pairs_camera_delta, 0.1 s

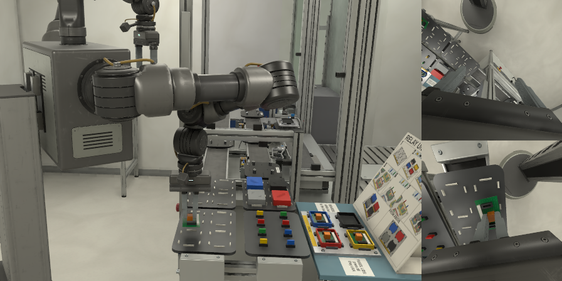R -58 203 1236, -2 97 26, -100 -1 -5, 15. L -225 -258 1547, -2 96 26, -53 -24 82, 110. Base. Camera 598, 2 -96 -26

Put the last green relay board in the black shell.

R: position x=-2 y=-1 z=+2 rotation rx=-0.1 ry=+0.0 rz=-0.1 grip=-15 | L: position x=-2 y=+0 z=+2 rotation rx=-0.1 ry=+0.0 rz=-0.1 | base forward=+0 left=+0 turn_left=+5.7
